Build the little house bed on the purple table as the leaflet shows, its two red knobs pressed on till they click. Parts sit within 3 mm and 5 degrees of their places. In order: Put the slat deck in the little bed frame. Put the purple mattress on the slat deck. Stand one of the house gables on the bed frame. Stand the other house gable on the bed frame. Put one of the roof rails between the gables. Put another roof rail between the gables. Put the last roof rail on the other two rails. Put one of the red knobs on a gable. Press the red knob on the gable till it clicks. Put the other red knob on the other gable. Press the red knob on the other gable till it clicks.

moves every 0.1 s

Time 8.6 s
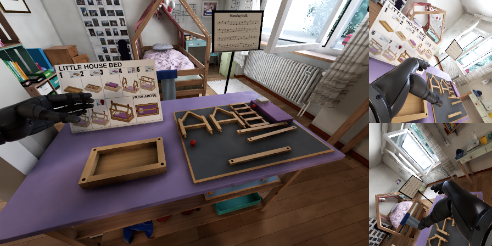C539 R560491313464518591593498537096t515488623i521606624m504606625r487607622l472604602e622519250 L438543321594515531532495405096t515512623i521394624m504394625r487393622l472396602e378595236 E501522

R500499499 L500499499
R501497498 L500497499
R501492497e499497502 L500492498e499492498
R501486496501500500500e499492502 L501485497501500500500e499485495
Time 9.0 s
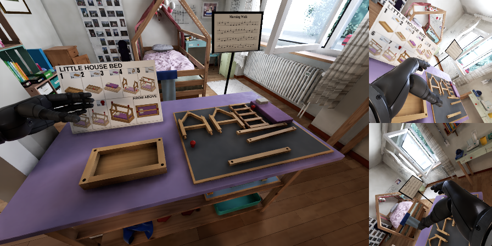C538 R560490313464518591593498537096t515488623i521606624m504606625r487607622l472604602e621521251 L438543321594515531532495405096t515512623i521394624m504394625r487393622l472396602e378596237 E501522

R500480495e498486500 L501480496e500479493
R500477496501500500500e498482498 L501477497e501475494
R500473497e497479497 L500473498e501471495
R500470499e497477497 L500470499e500468497
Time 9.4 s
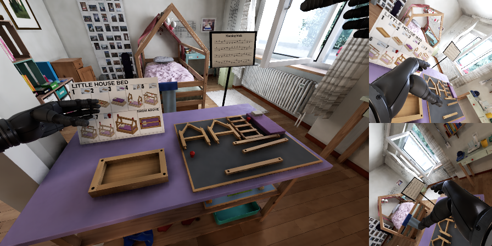C535 R560492320464517592593497537096t515488623i521606624m504606625r487607622l472604602e621526258 L438545328594514531532496405096t515512623i521394624m504394625r487393622l472396602e378598242 E501522

R501473499e498478496 L500473499e501471497
R501475499e498479496 L500474499e501473497
R501479499e499480495 L501478500e502477496
R500478499e499479495 L501477499501500500500e502476496
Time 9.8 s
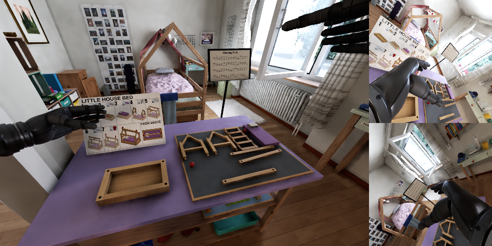C531 R561495327464517592593497537096t515488623i521606624m504606625r487607622l472604602e620529264 L438547336594514531532495405096t515512623i521394624m504394625r487393622l472396602e378599248 E501522

R500479499e499480495 L500478499e502477495
R500478499e499480496 L500477499e502476496
R501478499e499480495 L500478500e502476496
R501477500e499479496 L501478500e502476497
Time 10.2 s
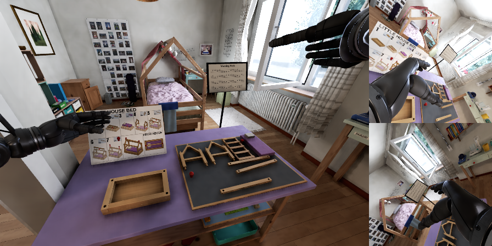C529 R561497333464517592593498537096t515488623i521606624m504606625r487607622l472604602e620531268 L438549342594514531531496405096t515512623i521394624m504394625r487393622l472396602e379600253 E501522

R501479500e499480496 L501479500e502477497
R500478500e499480497 L501478499e502477498
R501479500e499480497 L500479500e502478498
R501479500e499480497 L500479500e502477498
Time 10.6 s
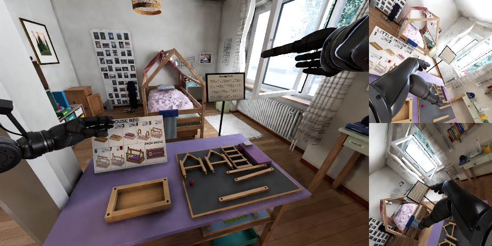C526 R561499339464517592593497537096t515488623i521606624m504606625r487607622l472604602e619534272 L438551347594514531531496405096t515512623i521394624m504394625r487393622l472396602e380601257 E501522

R501479500e499480497 L500478500e502477498
R501478500e499480498 L500477500e502476498
R501478500e499480498 L500478500499500500500e502476498
R500478500e498479499 L501478500e501476498
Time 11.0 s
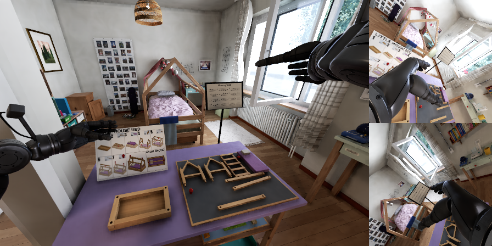C525 R561501344464517592593497537096t515488623i521606624m504606625r487607622l472604602e619536276 L438553352594514530531495405096t515512623i521394624m504394625r487393622l472396602e381602261 E501522

R500478501499500500500e498479499 L501478500e501476499
R500479501e498480500 L501479500e501478499
R501480501e499482500 L500479500e501479499
R501483500e500485500 L500483500e502481498
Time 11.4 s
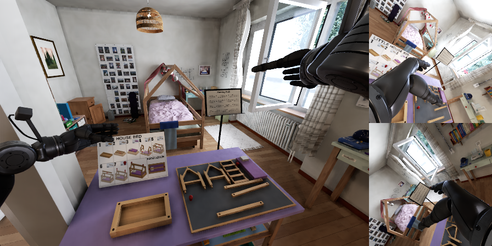C523 R561502347464518591593498537096t515488623i521606624m504606625r487607622l472604602e618537278 L438554355594514530531495405096t515512623i521394624m504394625r487393622l472396602e382602263 E501522

R501486500e501486500 L501487500e502483496
R501492500e500492501 L501492500e501489497
Re500498501
hold
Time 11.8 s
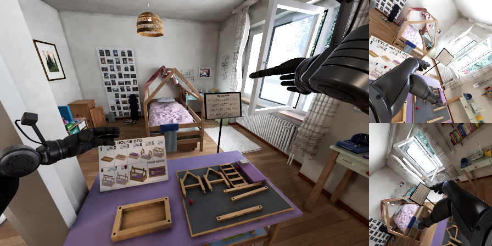C523 R561505349464518591593498537096t515488623i521606624m504606625r487607622l472604602e618539280 L438557356594515530531495405096t515512623i521394624m504394625r487393622l472396602e382603263 E501522

hold
hold
E498506
E490526
E479555
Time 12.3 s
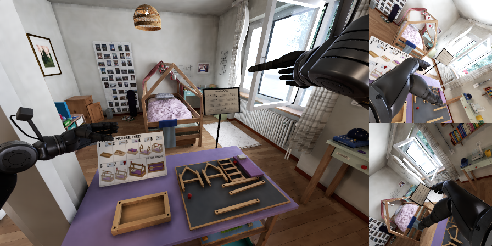C526 R558503350462518591592498539096t515488623i521606624m504606625r487607622l472604602e617537282 L436555355594514532533495406096t515512623i521394624m504394625r487393622l472396602e381601260 E500525

E470580
E468585
E475567
hold
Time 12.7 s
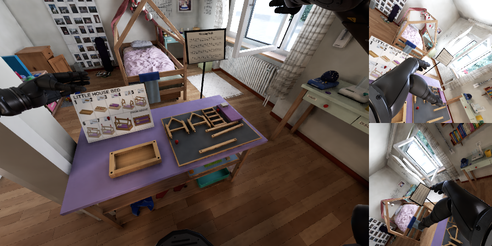C545 R543496359451518585587498550096t515488623i521606624m504606625r487607622l472604602e609530298 L420548349589514543545495411096t515512623i521394624m504394625r487393622l472396602e378594248 E493544

hold
hold
hold
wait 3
R496501499499497502500t500505501i500495501m500494500r500495500l500496502 L503507496498500501500t500495501i500505501m500506500r500506500l500504502
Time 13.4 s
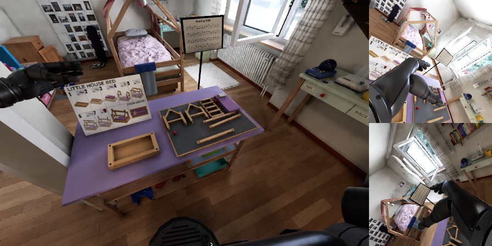C547 R541495360450518585586498551096t515488623i521606624m504606625r487607622l472604602e609529300 L419547348588514545546495411096t515512623i521394624m504394625r487393622l472396602e378593247 E492546

R491503499497494504500t500511501i500489501m500489500r500489500l500492504 L506517492496501502500t500489501i500511501m500511500r500511500l500508504
R485507500495490506500t500507502i500496501m500496500r500494500l500496502 L509531486495502503500t500489501i500512501m500512500r500512500l500508504
R480510500494487508500t500519502i500491501m500495500r500494500l500495502 L512541482494504504500t500488500i500512500m500512500r500512500
R477512500492485509500t500503500i500497500m500497500l500502499 L514548479492504505500t500488500i500511500m500512500r500512500l501506503
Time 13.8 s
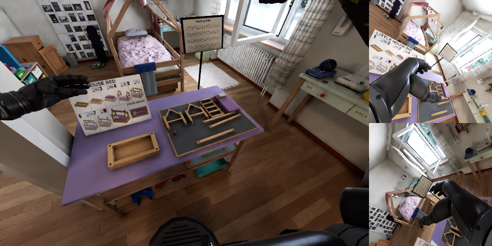C547 R535498359439518577579508561084t515499626i521598626m504599625r488598622l472598605e608532301 L422559344589521541544491411077t515499624i521408626m504407625r488407622l472404606e378596240 E492546

R476511500492484510500t500508501i500495501r500497500l500498501 L514549477491505505500i500504500m500502500r500506500l501507503
R477510500492484511500t501520499i500489501m500492500 L513549475491505505500t500498500m500501500r500501500l500508502
R478509498492485512500t500498500i500501500m500499500 L513549473491505504500t500498500i500501500m500501500r500502500
R480507496492485512500t500507499i500496500m500497500 L513548471491504504500t501484499i500509500m500507500
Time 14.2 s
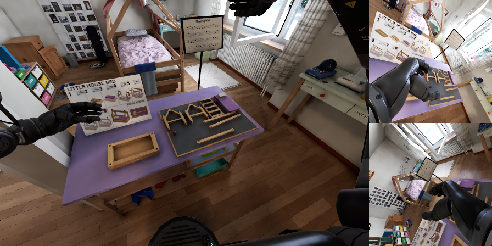C547 R524502359421516559561526575059t516515626i521587627m504592625r488595622l472596606e608536303 L427580333589531533539482410065t515492624i521413626m504412625r488413622l472413609e378599228 E492546

R481506495492485513500t499484498i500507498m500503500l501499501 L513547470491505504500t500499500i500501500m500502500r500502500
R482504494493486513500 L512545468491505504500t500496500i500502500m500502500r500501500
R483503494492487513500t500489499 L511545466491505504500t499508500i500497500
R484501493492487514500 L510544464491504504500
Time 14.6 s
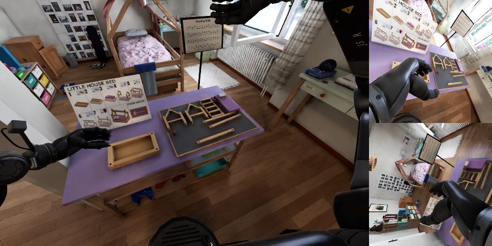C547 R516504356409505541539544581078t515501625i521594625m504594625r488595622l473594607e607541305 L432599320589539523535473410055t515487624i521416626m504416625r488415622l472413609e381601214 E492546

R486500493492487514500l499502499 L509542463491504504500i500499500
R488498493492487515500 L508542461490504503500
R491496493492488515500 L507542461490503503500
R493494493492489516500 L505542460490502503500
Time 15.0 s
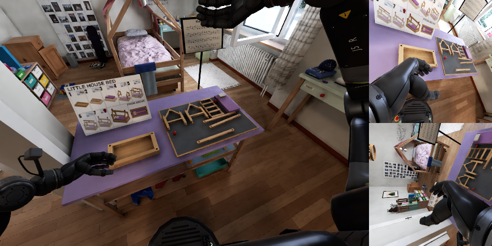C547 R511503353404490525514559580080t515499625i521594625m504594625r488595622l473593608e607547306 L435617304588545513532463413060t515491624i521416626m504416625r488415622l472413609e385601200 E492546

R494493493492489516500 L503540459490502503500
R495493494492489516500 L500540459490501502500
R496492495492490516500 L498541460490500502500
R499491495492491517500 L495542460490499503500
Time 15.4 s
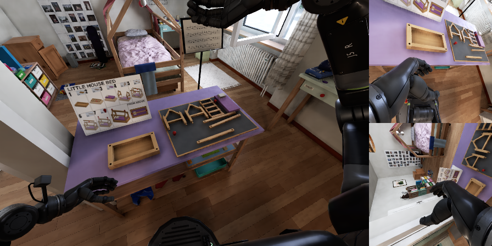C547 R508499350405470513489568573080t515499625i521594625m504594625r488595622l473593608e607553306 L435634287587549506532452418060t515491624i521416626m504416625r488415622l472413609e390598186 E492546

R501490496492491517500 L492542462490498503500
R505489498492491517500 L489544463490496503500
R507487499491492517500 L488544465490495503500
R508487500491492517500 L487545466491494503500
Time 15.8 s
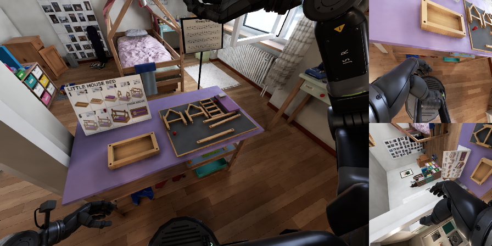C547 R510494348414450507464570561080t515499625i521594625m504594625r488595622l473593608e606559306 L431652272585553503538443427060t515491624i521416626m504416625r488415622l472413609e397594176 E492546

R508487500491492517500 L486547468491493503500
R510488502491493517500 L486548469492493503500
R513488503491494518500 L487549471492493503500
R516489505492494518500 L489550472492493504500
